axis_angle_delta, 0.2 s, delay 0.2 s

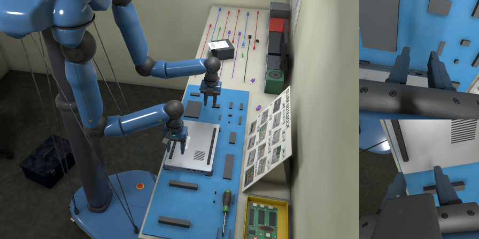R 380 -139 110, 0 1 -100, 100 -1 0, 50. L 477 216 90, 0 0 -100, 100 0 0, 32. Base. Camera 624 -1194 1259, -15 73 -67, 98 20 -1

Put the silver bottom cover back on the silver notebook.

right position: 1.6 -2.8 1.6; rotation: -1.00 0.03 0.03 0.3
left position: 0.0 0.0 0.0
base: 0.0 0.0 0.0
